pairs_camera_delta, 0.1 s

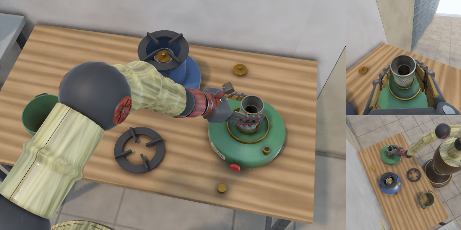R 236 -20 1131, 79 5 61, 32 81 -49, 66. Camera 1151, -5 -50 -86

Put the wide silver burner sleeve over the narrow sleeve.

position x=+1 y=+1 z=+2 grip=-9
